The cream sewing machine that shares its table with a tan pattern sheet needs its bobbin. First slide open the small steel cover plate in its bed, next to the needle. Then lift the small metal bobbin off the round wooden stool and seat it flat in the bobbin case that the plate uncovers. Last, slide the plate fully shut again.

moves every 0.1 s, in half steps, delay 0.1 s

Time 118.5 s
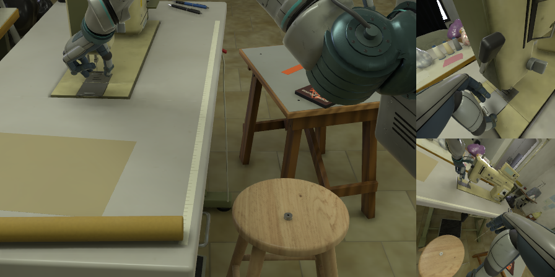C531 R565590533500600500426500567093t515490622i521603619m504605623r487605619l472601598e668525500 L437629544519594530593492465034t515477622i524429623m506428622r492469578l482468570e498534467

L500506500
L502508501
L500510503
L502510504
L503510502
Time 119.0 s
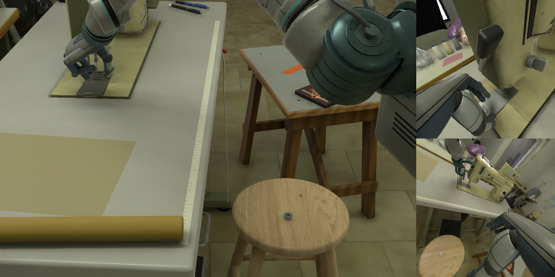C531 R565590533500600500426500567093t515490622i521603619m504605623r487605619l472601598e668525500 L438630545519594530593492465034t515477622i524428623m507428623r492469578l481468571e498535467

L503510502
L502512501
L500512503
L500510503
L500510503
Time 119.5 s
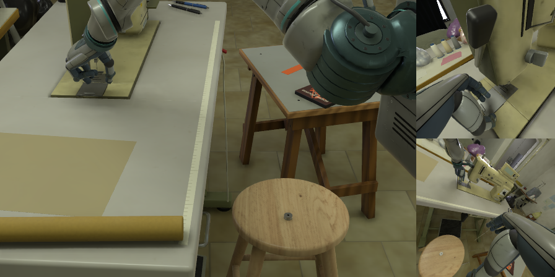C531 R565590533500600500426500567093t515490622i521603619m504605623r487605619l472601598e668525500 L438633545519594530593492465034t515477622i524428623m507428623r492469578l481468571e498537469

L502510501
L502512501
L502510501
L502510501
L502510501
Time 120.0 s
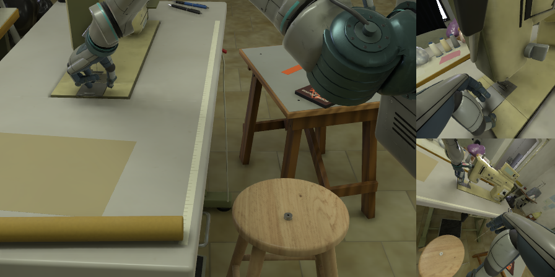C531 R565590533500600500426500567093t515490622i521603619m504605623r487605619l472601598e668525500 L438636546519594530593492465034t515477622i524428623m507428623r492469578l481468571e498538469

L500512500
L500512500
L500500500
hold
hold
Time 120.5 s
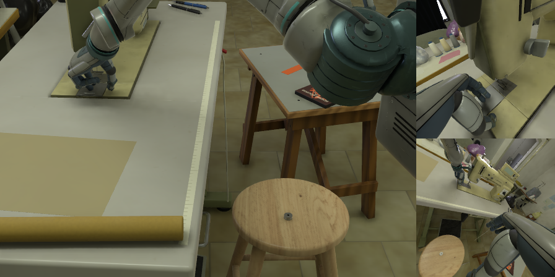C531 R565590533500600500426500567093t515490622i521603619m504605623r487605619l472601598e668525500 L439637546519594530593492465033t515477622i524428623m507428622r492469578l481468571e498539470

hold
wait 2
L500502497
L500502487m499499500
L498504476m499499501
L497504460498500499500
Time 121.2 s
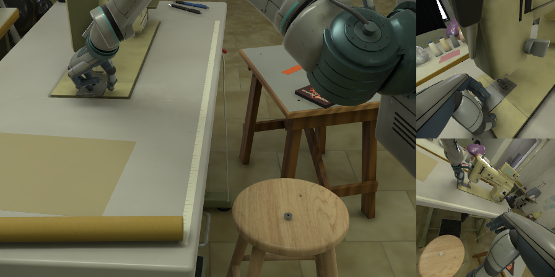C531 R565590533500600500426500567093t515490622i521603619m504605623r487605619l472601598e668525500 L438637545519594530593492465033t515477622i524428623m506428622r492469578l481468571e497539469

L497506448
L496508435
L494508428498500499500
L493508430m499501500
L493508435
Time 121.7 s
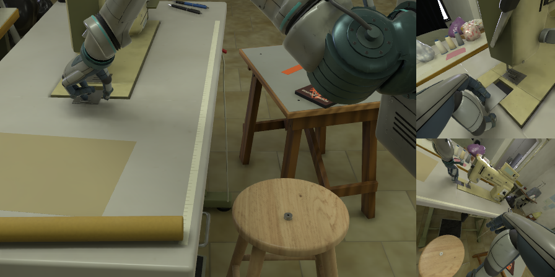C531 R565590533500600500426500567093t515490622i521603619m504605623r487605619l472601598e668525500 L438637532519594530593493464034t515477622i524428623m507427623r492469578l481468571e494533461

L497508448
L497508460
L498508476m498501499
hold
hold
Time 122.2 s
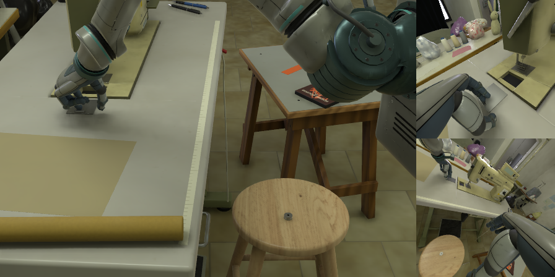C531 R565590533500600500426500567093t515490622i521603619m504605623r487605619l472601598e668525500 L437637522519593530593493464034t515477622i524428623m507426623r492469578l481468571e491529453

Lm498503500
L499504492m497503500
L502484494
L514464498498500499500
L548460503498512503500m498506499
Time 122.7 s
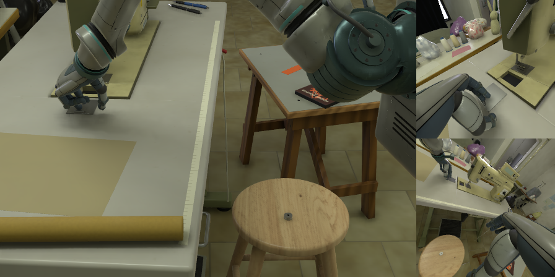C531 R565590533500600499426501567093t515490622i521603619m504605623r487605619l472601598e668525500 L438636522519594530593492464035t515477622i524428623m506425624r492469578l481468571e491528452

L586470509498526506500m501501500
L603486509498532509500m502499500
L607494510500532507500
L611494508500532507500
L610494507498532506500
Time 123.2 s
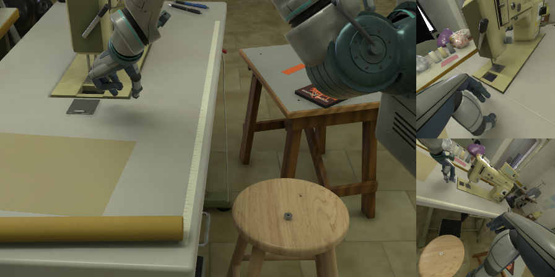C531 R565590533500600500426501567093t515490622i521603619m504605623r487605619l472601598e668525500 L462629523520595524582497442033t515477622i524428623m506428623r492469578l481468571e501516450

L611494508498534506500
L613494509500534507500
L611494508500534507500
L611494508498534506500
L611498508498534506500
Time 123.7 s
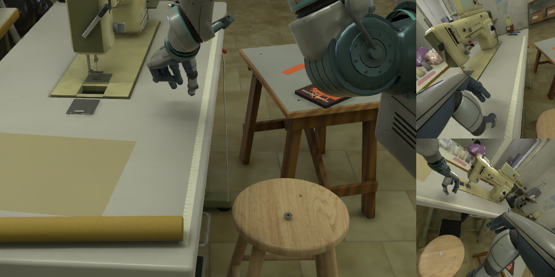C531 R565590533500600500426501567093t515490622i521603619m504605623r487605619l472601598e668525500 L489628524519597517563502422033t515477622i524428623m506428623r492469578l481468571e509511451

L611504508500534507500
L604512508500534507500
L598520509500536507500
L591530508498536506500e527512538
L584538508500538507500
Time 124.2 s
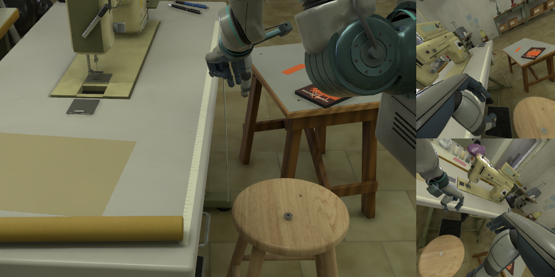C531 R565590533500600500426501567093t515490622i521603619m504605623r487605619l472601598e668525500 L517630526516598510534504406033t515477622i524428623m506428623r492469578l481468571e520509457

L576552509500536507500
L570568510500536507500
L561586508498536509500
L548596509498536509500
L534602508500532507500
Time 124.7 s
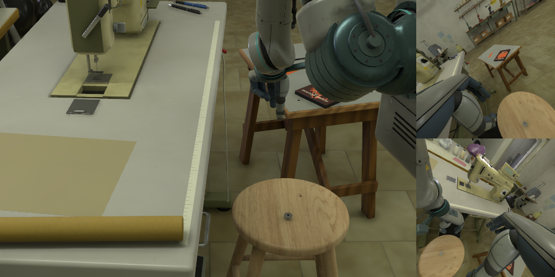C531 R565590533500600500426500567093t515490622i521603619m504605623r487605619l472601598e668525500 L537646527511599504500504400033t515477622i524428623m506428623r492469578l481468571e527519472

L522608507501530506500
L512608507500530507500
L510610507500528507500
L508610506500528507500
L508608506500528507500
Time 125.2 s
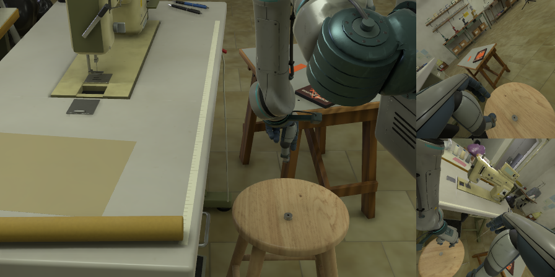C531 R565590533500600500426500567093t515490622i521603619m504605623r487605619l472601598e668525500 L544678529505600500468502405033t515477622i524428623m506428623r492469578l481468571e525550489

L508608506500528507500
L506606505501526506500
L505600504501518506500
L503588502500508503500
L502568501
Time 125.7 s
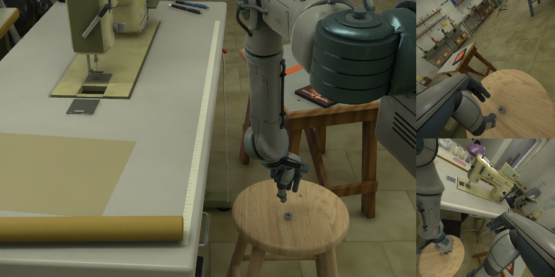C531 R565590533500600500426500567093t515490622i521603619m504605623r487605619l472601598e668525500 L546706531500600499448499415033t515477622i524428623m506428623r492469578l481468571e524578490

L498546499
L500524500
hold
hold
hold
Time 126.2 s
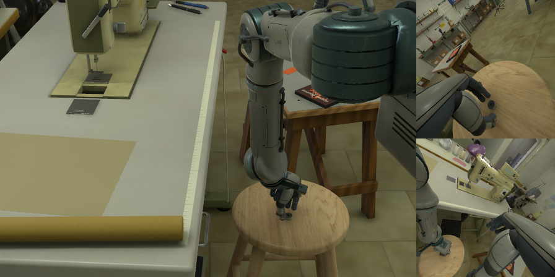C531 R565590533500600500426500567093t515490622i521603619m504605623r487605619l472601598e668525500 L546715531500600500448500415033t515477622i524428623m506428623r492469578l481468571e525585489

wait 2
L500504503
L504506505
L504508505
L504508505
L504508505
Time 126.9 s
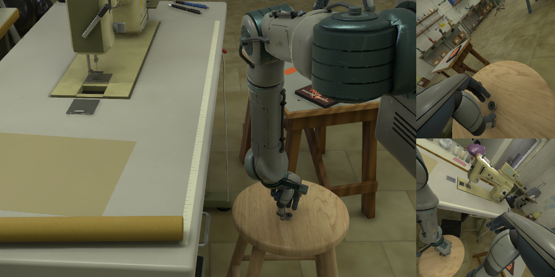C531 R565590533500600500426500567093t515490622i521603619m504605623r487605619l472601598e668525500 L546716532500600500448500415033t515477622i524428623m506428623r492469578l481468571e525587489

L502508504
L502510501
L502510501
L500510500
L499510502
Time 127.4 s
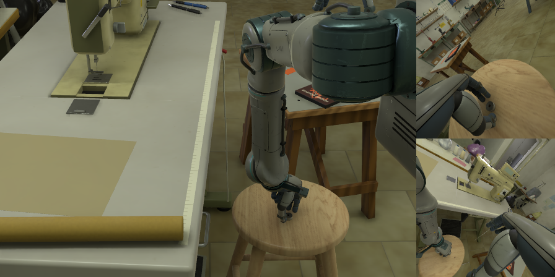C531 R565590533500600500426500567093t515490622i521603619m504605623r487605619l472601598e668525500 L547719532500600500448500415033t515477622i524428623m506428623r492469578l481468571e526589488

L500500500
Lt499499501
hold
hold
hold
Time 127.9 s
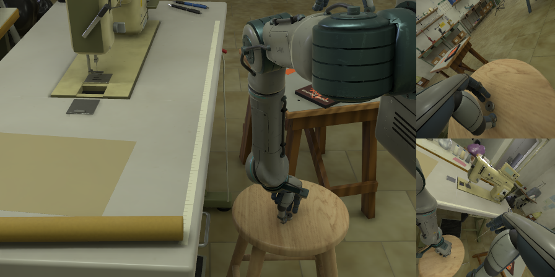C531 R565590533500600500426501567093t515490622i521603619m504605623r487605619l472601598e668525500 L547719532500600499448499415033t515477622i524428623m506428623r492469578l481468571e526589488

hold
Lt500498500m500501500
Lt500487500i500511500m500512500
hold
Lt500494499i500507499m500505500
Lt501493498i499503500m500502499r500501498l501500499
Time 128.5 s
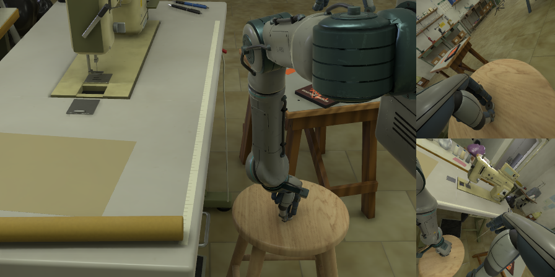C531 R565590533500600500426500567093t515490622i521603619m504605623r487605619l472601598e668525500 L547719532500600499448499415015t515468623i524437623m506439623r492469578l481468571e526589488

Lt501492497i499503499m500503498r500501496l502501496
Lm500503499r500501496
Li500504499r500501496l502501496
Lt500496499r500501496l502501496
L499502502t500497499r500501496l501500497
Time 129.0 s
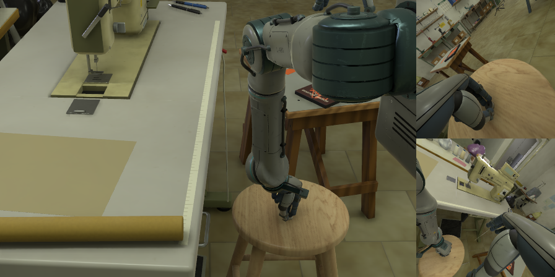C531 R565590533500600500426500567093t515490622i521603619m504605623r487605619l472601598e668525500 L547719532500600500448500415012t515466621i524437623m506439622r492470573l483470565e526589488

Lr500501496
Lt500496499m500501500l500499499
Li499503500r500500497
hold
L500504500t500495499i499504499m500502499r500500497l501500499
Lt500494498i499505499m500503499r500500497l501500499
Lr500500497l501500498
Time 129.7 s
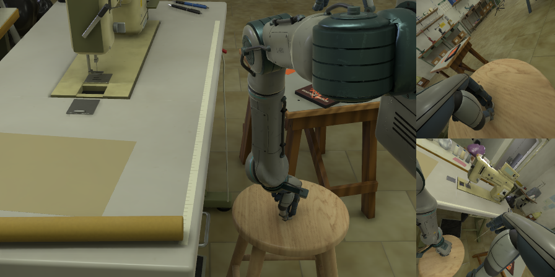C531 R565590533500600500426500567093t515490622i521603619m504605623r487605619l472601598e668525500 L547719533500600500448500415012t515466622i524438623m506439622r492471569l483469562e526590488

Lr500500497
L500498497r500500497
L500490497
L500476500t501495499
L502466501t501496499i500503499m500501499r499500500l501500502
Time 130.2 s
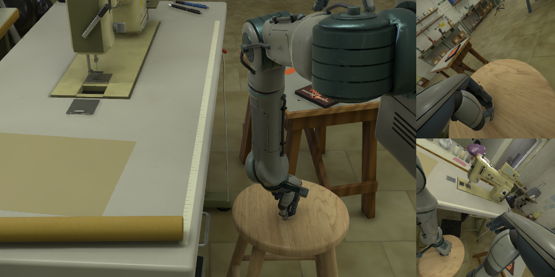C531 R565590533500600500426501567093t515490622i521603619m504605623r487605619l472601598e668525500 L547716532500600500448500415012t514466622i523438623m507440622r492471566l483469559e526587489

L501462498r499500501
L501462498t501495499l501500503
L500472500
hold
hold
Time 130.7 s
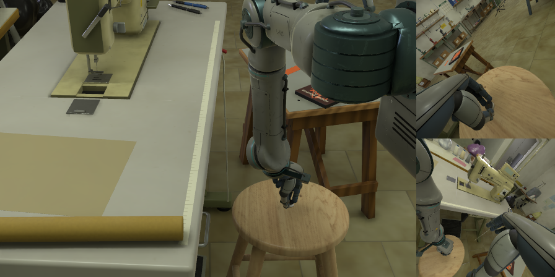C531 R565590533500600500426500567093t515490622i521603619m504605623r487605619l472601598e668525500 L547709532500600500448500415012t514467622i524438622m507440622r492471568l483469561e525578491

hold
L500494500
L497470498501494498500
L494442495502486497500
L493416492502480494500
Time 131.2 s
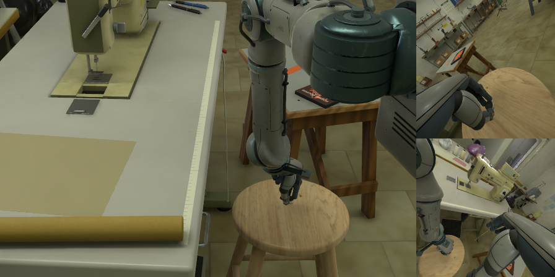C531 R565590533500600500426501567093t515490622i521603619m504605623r487605619l472601598e668525500 L546702532501600501452501412012t514466622i524438622m507440622r492471568l483469561e525572491

L492400491502476494500
L490392493502474494500t502494498i499504499m499502499
L492392491500474493500r500500498l501500500
L490392490500474493500t502493498r500500497
L489392492502474494500i499505499m500502500l501500499
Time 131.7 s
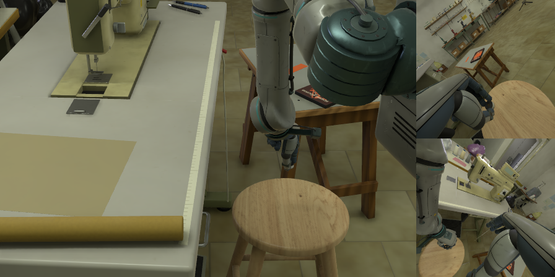C531 R565590533500600500426501567093t515490622i521603619m504605623r487605619l472601598e668525500 L544677530506600503472505404012t515466622i524438622m506440622r492471568l483469561e526550489

L484390491503472492500t501494498
L480394490502472491500r500500497
L469396494502470491500
L456400495502468491500
L444410495502466491500
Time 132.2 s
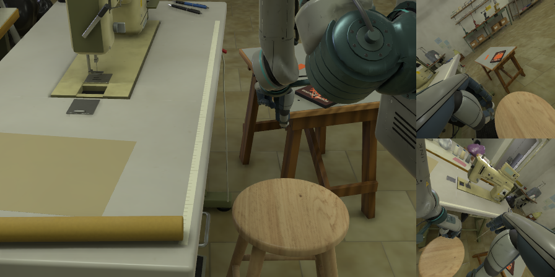C531 R565590533500600500426501567093t515490622i521603619m504605623r487605619l472601598e668525500 L538648528511599508499508400012t515466622i524438623m506440622r492471566l483470559e526524476

L435420497502464491500
L430438500503464492500
L426454502503466492500
L418466503502466491500
L412476504502464491500t500496499i499504499m500501499r499500499
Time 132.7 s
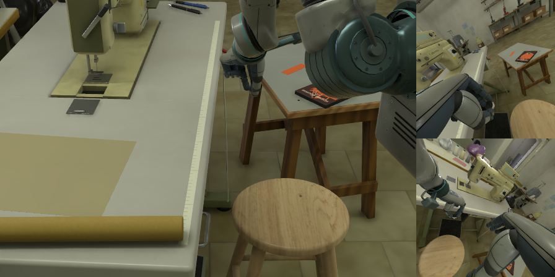C531 R565590533500600500426500567093t515490622i521603619m504605623r487605619l472601598e668525500 L520630528515598515532509406012t515466622i524438623m506441622r492471566l483470559e522510460

L402482507503462492500r499500500l501499502
L401490506503464492500r499499501
L395498507503466492500t501495499m500501500l501499502
L388504509503466492500l501500502
L391506509503466492500
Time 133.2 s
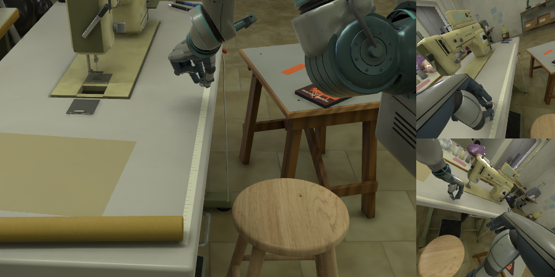C531 R565590533500600500426500567093t515490622i521603619m504605623r487605619l472601598e668525500 L490627530517596524565507425012t514467622i523438622m506440622r492470568l483469561e511512455

L391506509503466492500
L394506508502466494500t501494498
L390506508502464494500t501495498
L391504509503466492500t501494498l501500500
L393506510503466492500t501495499
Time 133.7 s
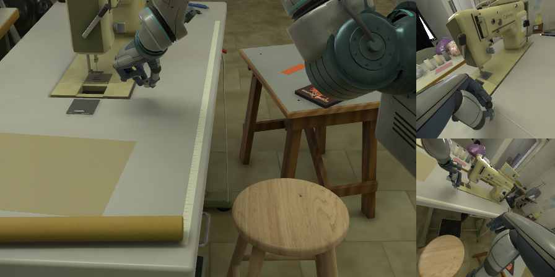C531 R565590533500600500426500567093t515490622i521603619m504605623r487605619l472601598e668525500 L463629533515594530585503447012t514466622i523438622m506440622r492470568l483469561e505518458

L394510518504468495500t501496499l501500501
L404514531504472495500t501495498
L423520547502482497500t501494498
L444522555t502493498i499505499m500502499r500500498l501500500
L464520548r500500497l501500499
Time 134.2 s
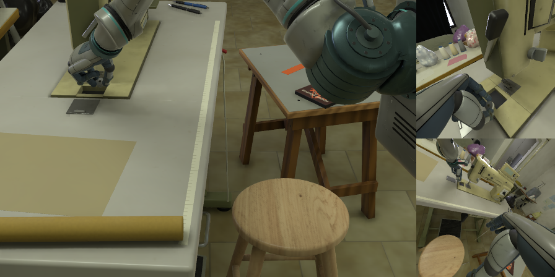C531 R565590533500600500426500567093t515490622i521603619m504605623r487605619l472601598e668525500 L437633543513593536595499468012t514466622i523438623m506440622r492470568l483469561e499534468

L477514535
L490506520t501494498r500500497
Lt501496499i500504499m500501500r500500499
L502500501r499500500l501499502
Lr499500501
